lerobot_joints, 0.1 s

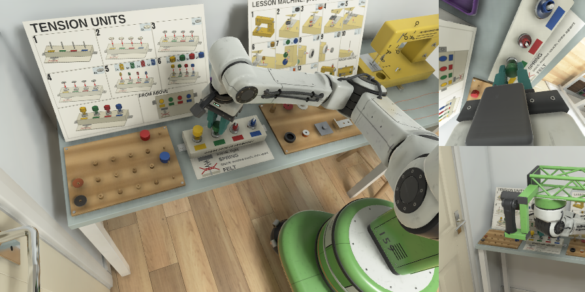R joints 121 64 -87 126 71 -107 141, 508 -398 64, 0 1 -100, -65 76 0, 25. Torso joints 369. Base. Camera 722 42 704, -26 -49 -83, -95 30 12
{"j1.pos": 121.4, "j2.pos": 64.4, "j3.pos": -86.7, "j4.pos": 126.2, "j5.pos": 71.0, "j6.pos": -107.1, "j7.pos": 140.6, "grip.pos": 26, "t1.pos": 368.7, "forward.pos": 0.0, "left.pos": 0.0, "turn_left.pos": 0.0}

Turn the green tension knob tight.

{"j1.pos": 121.3, "j2.pos": 63.9, "j3.pos": -86.4, "j4.pos": 126.2, "j5.pos": 70.1, "j6.pos": -107.5, "j7.pos": 144.0, "grip.pos": 20, "t1.pos": 368.8, "forward.pos": -0.2, "left.pos": -0.1, "turn_left.pos": 0.0}
